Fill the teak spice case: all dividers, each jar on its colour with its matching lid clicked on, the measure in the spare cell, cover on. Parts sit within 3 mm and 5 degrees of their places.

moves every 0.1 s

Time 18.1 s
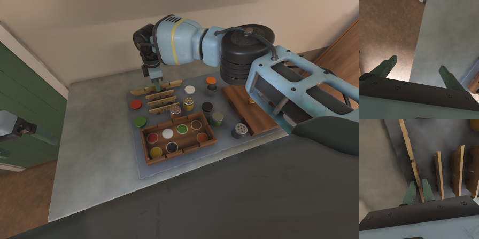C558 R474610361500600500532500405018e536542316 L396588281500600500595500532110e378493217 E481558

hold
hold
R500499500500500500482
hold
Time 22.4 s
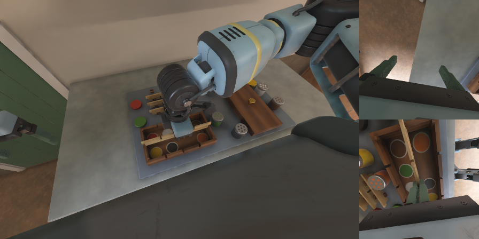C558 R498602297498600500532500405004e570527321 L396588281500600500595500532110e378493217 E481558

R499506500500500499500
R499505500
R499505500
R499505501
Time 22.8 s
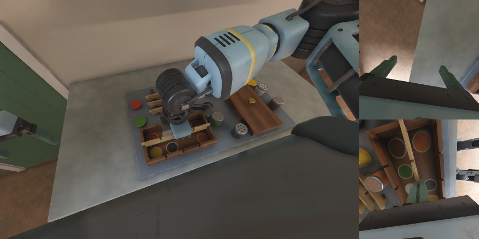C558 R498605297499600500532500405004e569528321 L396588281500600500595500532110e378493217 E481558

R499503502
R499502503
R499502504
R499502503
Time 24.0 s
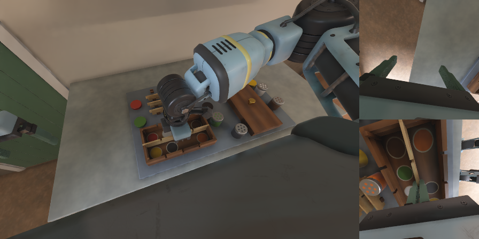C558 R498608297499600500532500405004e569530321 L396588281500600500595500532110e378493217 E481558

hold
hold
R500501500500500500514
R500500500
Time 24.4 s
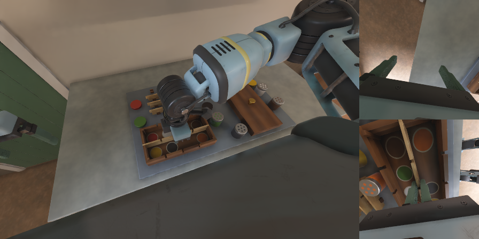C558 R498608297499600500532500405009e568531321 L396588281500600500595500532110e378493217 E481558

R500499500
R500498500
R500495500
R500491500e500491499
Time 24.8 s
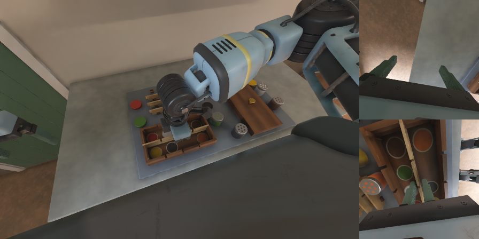C558 R498607297499600500532500405018e569530321 L396588281500600500595500532110e378493217 E481558

R500487500
R499484501
R494482512
R487483524
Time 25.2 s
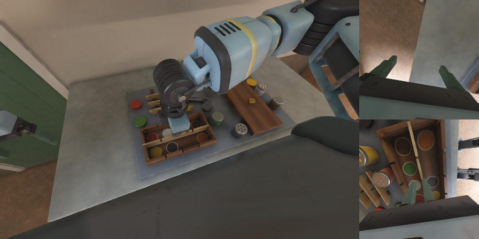C558 R496600301499600500532501405018e569526321 L396588281500600500595500532110e378493217 E481558

R481489534500500499500
R477496540
R476500542e481503501
R477501542500500500500e480502500
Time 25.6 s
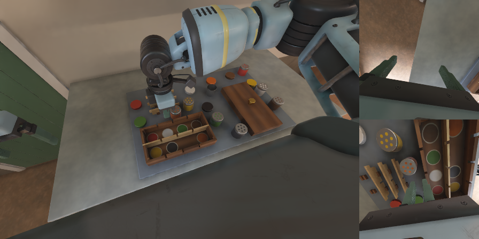C558 R487598316500600500532500405018e563526321 L396588281500600500595500532110e378493217 E481558

R479502538
R483504531
R490503517
R497501505500501500500
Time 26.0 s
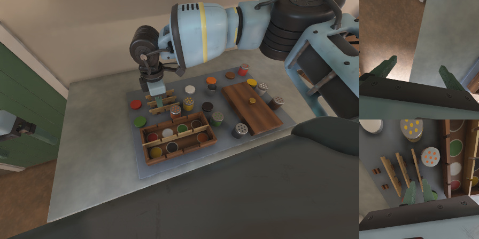C558 R480599329500600500532500405018e556528321 L396588281500600500595500532110e378493216 E481558

hold
hold
R500515499501499500500
R500528498
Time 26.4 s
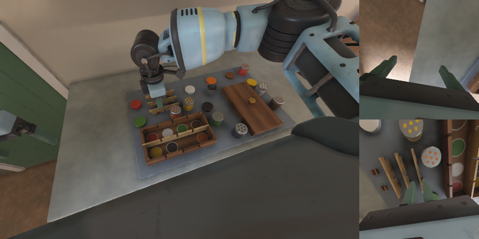C558 R480603329500600501532500405018e555529321 L396588281500600500595500532110e378493217 E481558

R500527498
R500517500
R500509500
hold
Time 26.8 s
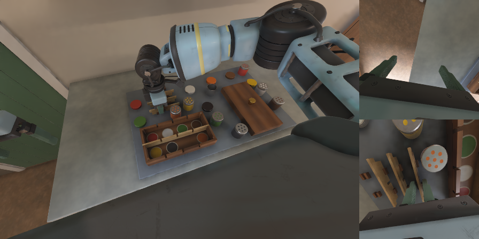C558 R480609329500600501532501405018e554534321 L396588281500600500595500532110e378493217 E481558

hold
R500500499500500500482
hold
hold
hold
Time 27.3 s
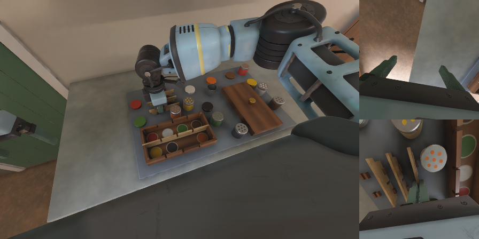C558 R480609328500600501532501405004e554534321 L396588281500600500595500532110e378493217 E481558

hold
hold
R500491500
R500481500
R500472500
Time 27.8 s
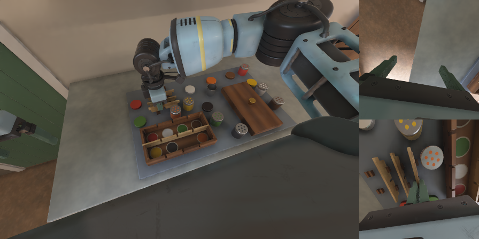C558 R480604328500600501532501405004e555532321 L396588281500600500595500532110e378493217 E481558

R501469499499498500500
R507475495499487500500
R513486488500476500500e515489500
R519494483500472500500
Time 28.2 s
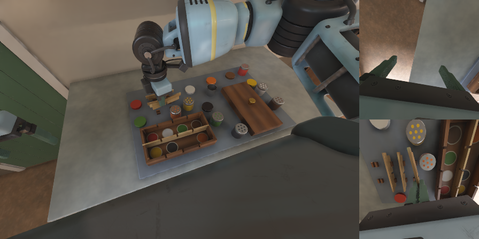C558 R484595325500600501554501416004e559527321 L396588281500600500595500532110e378494217 E481558

R523499479500471500500
R525501478500471500500
R525500478499471499500
R524500478499471499500
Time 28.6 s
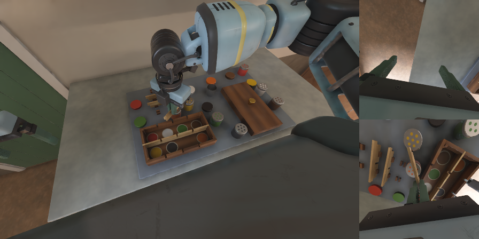C558 R495595315500600500585500448004e570526321 L396588281500600500595500532110e378493217 E481558

R524500477500471500500e522498498
R524500477500471500500e521496497 Le501498502
R524500478499471499500
R525501478499471499500
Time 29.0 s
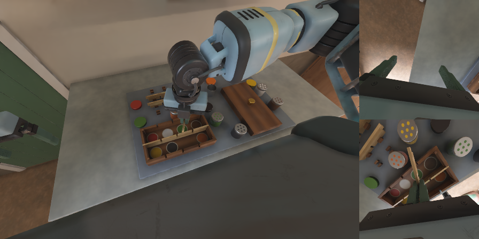C558 R504596306500600500599500485004e579526320 L396589281500600500595500532110e378493217 E481558

R523500479500471500500
R519504483500472500500
R513507488499474499500e509502498
R507506493499483499500
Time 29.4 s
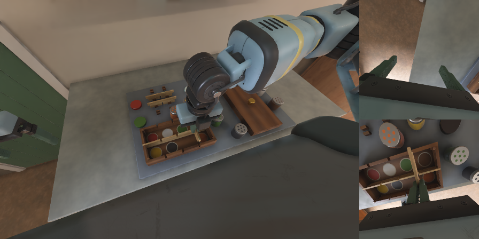C558 R513597298500600500595500531004e586527318 L396588281500600500595500532110e378493217 E481558

hold
hold
hold
hold
R501502500503500501500
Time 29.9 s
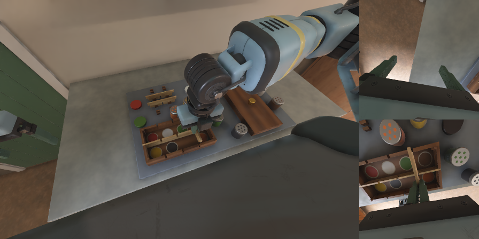C558 R513597298500600500595500533004e587527318 L396588281500600500595500532110e379493217 E481558

R502503500506500503500
R502504500507501503500
R501504500504501502500
R500505500
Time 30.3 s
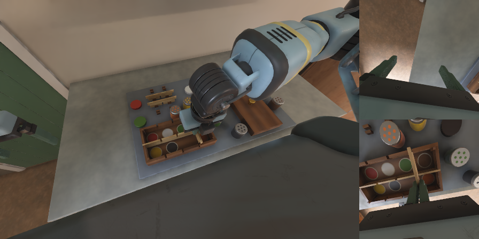C558 R514599298496600508595501532004e588527318 L396588281500600500595500532110e378493217 E481558

hold
R501501499
R501502498
R500504499
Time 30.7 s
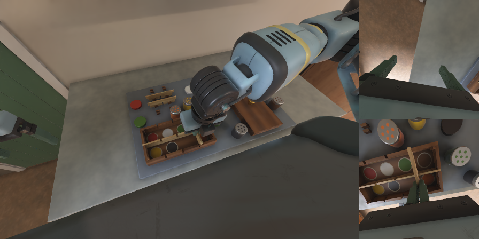C558 R514600297496600508595501532004e588528318 L396588281500600500595500532110e378493217 E481558

R500505500498500499500
R500505500495500498500
R499505500495500498500
R499504500496500499500
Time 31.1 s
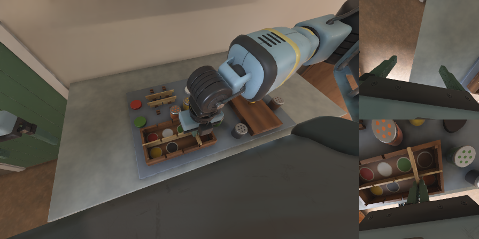C558 R514602297498600502595501532004e587530318 L396588281500600500595500532110e378493217 E481558

R500505501
R500505501499500500500
R500505500
R500503500
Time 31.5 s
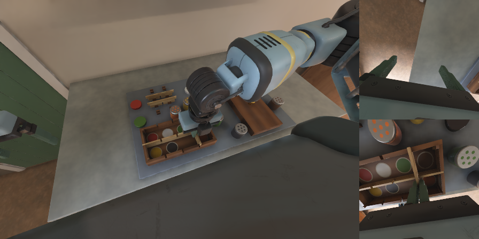C558 R514604298498600501595501532004e587531319 L396588281500600500595500532110e378493217 E481558

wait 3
R500501500
R499501500
R498501499
R497501499
R498502499
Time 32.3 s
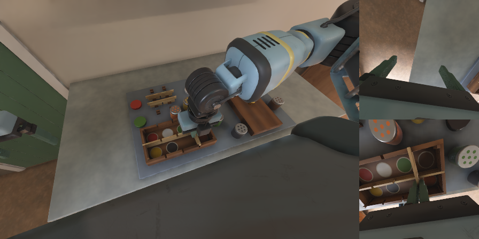C558 R513604297499600500595501532004e586531319 L396588281500600500595500532110e378493217 E481558

R499502500
R500501500
R501501501
R502502501
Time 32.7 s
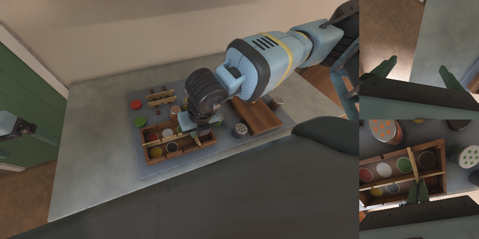C558 R513604298498600500595501532004e586531319 L396588281500600500595500532110e379493217 E481558

R503502501
R502502501
R499502500
R497501499
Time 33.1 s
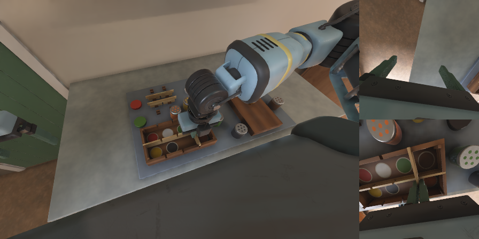C558 R513605298498600500595501532004e587532319 L396588281500600500595500532110e378493217 E481558

R498501499500499500500
R499503500e498498500
R501505500499500500500
R501505500
